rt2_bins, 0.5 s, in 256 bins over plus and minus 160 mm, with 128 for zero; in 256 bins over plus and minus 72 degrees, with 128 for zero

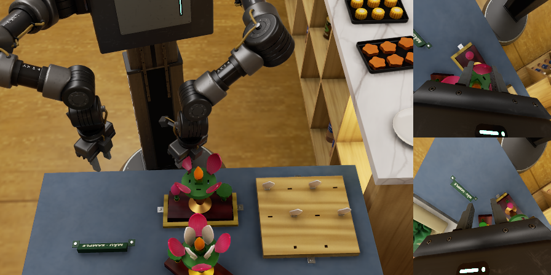R 452 -233 264, 0 1 -100, -72 69 1, 38. L 448 0 184, -19 -11 -97, -49 87 0, 37. Base. Camera 1326 -138 1382, -61 14 -78, 25 97 -2

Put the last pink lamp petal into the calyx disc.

0 128 128 128 128 128 128 167 130 128 111 129 128 128 180 128 128 128
